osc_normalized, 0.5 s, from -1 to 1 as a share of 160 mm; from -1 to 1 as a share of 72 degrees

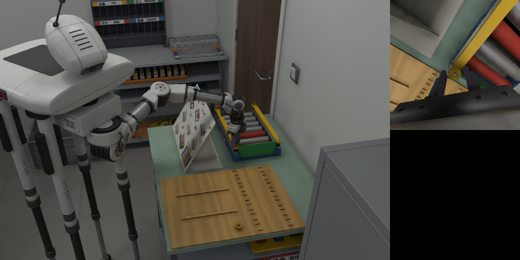R 486 583 107, 0 0 -100, -6 100 0, 40. Base. Camera 1199 -785 1169, -48 69 -54, 83 56 -2

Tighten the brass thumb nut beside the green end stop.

[0.000, 0.000, 0.000, 0.000, 0.000, 0.000, 0.69, 0.000, 0.000, 0.000]
